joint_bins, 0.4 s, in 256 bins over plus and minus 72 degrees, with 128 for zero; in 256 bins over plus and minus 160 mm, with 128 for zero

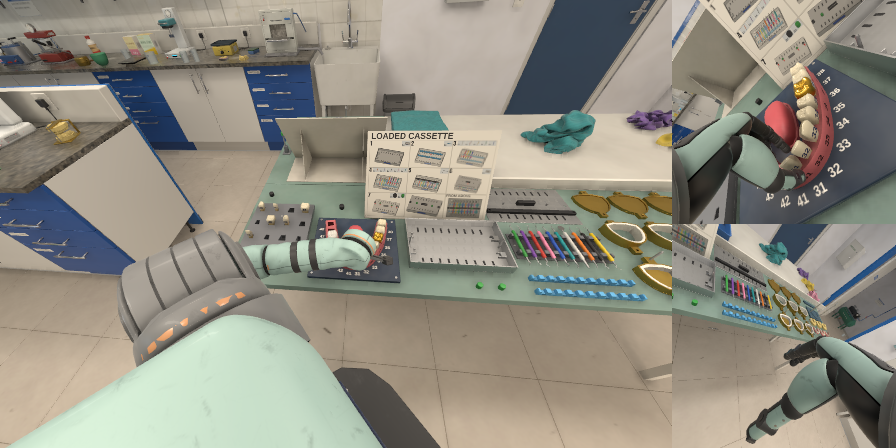R joints 36 -12 18 131 59 -164 57, 439 -224 1041, 0 0 -100, 100 0 0, 81, tips 13 -10 103, 18 89 104, 3 90 105. L joints 0 46 -21 122 42 -116 125, 355 367 830, 1 0 -100, -59 -81 0, 16, tips 13 -19 105, 13 -59 106, 6 -37 61. Torso joints 301. Base. Head 52 45. Camera 78 65 1429, 39 55 -74, 78 -62 -5

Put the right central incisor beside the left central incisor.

128 128 128 128 128 128 128 255 128 128 128 128 128 128 128 128 128 128 127 133 133 134 120 128 51 128 128 128 128 128 128 127 128 129 128 128 128 128 128 128
